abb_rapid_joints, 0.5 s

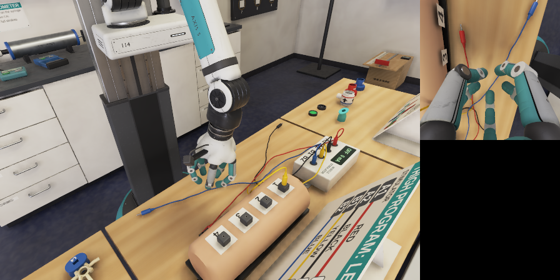R joints -3 57 94 -16 38 -126, 578 -12 106, -13 -18 -97, -80 60 -1, 38, tips 0 -20 147, 25 -8 147, 18 25 147, -18 24 147, -25 -8 146. Torso joints 861. Base. Camera 1012 -244 581, -71 40 -58, 52 85 -6
MoveAbsJ [-3.4,57.2,93.6,-16.3,38.3,-125.9], vmax, fine, tool0;
g_MoveTo 37.9;
Set_thumb [0.0,-20.2,147.0];
Set_index [25.3,-8.1,147.1];
Set_middle [17.8,24.7,146.5];
Set_ring [-17.7,24.4,146.8];
Set_little [-25.3,-7.8,146.4];
Set_torso [861.0];
Set_base [0.0,0.0,0.0];

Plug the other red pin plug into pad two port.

MoveAbsJ [4.8,60.2,93.0,-17.5,34.4,-149.7], vmax, fine, tool0;
g_MoveTo 37.7;
Set_index [25.4,-8.2,147.1];
Set_middle [17.9,24.3,146.8];
Set_ring [-17.5,24.9,147.0];
Set_little [-25.4,-7.8,146.3];
Set_base [-0.1,-0.2,0.0];
